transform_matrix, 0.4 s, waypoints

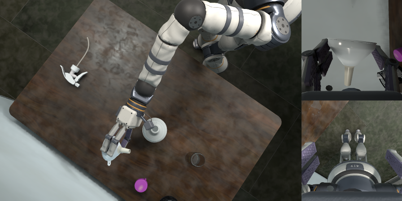R 281 17 343, 0 0 -100, 0 -100 0, 120. L 575 499 179, 58 78 -24, -41 2 -91, 77. Camera 464 516 1252, -3 -14 -99, -99 16 0
right matrix: 1.000 -0.001 0.001 0.281 -0.001 -1.000 0.001 0.017 0.001 -0.001 -1.000 0.343; gripper: 0.120
left matrix: 0.709 -0.407 0.576 0.575 -0.622 0.025 0.782 0.499 -0.333 -0.913 -0.236 0.179; gripper: 0.077

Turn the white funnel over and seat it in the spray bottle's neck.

right matrix: 1.000 0.000 0.002 0.281 0.000 -1.000 0.001 0.017 0.002 -0.001 -1.000 0.343
left matrix: 0.838 0.151 0.525 0.552 -0.478 -0.263 0.838 0.491 0.264 -0.953 -0.148 0.206; gripper: 0.073
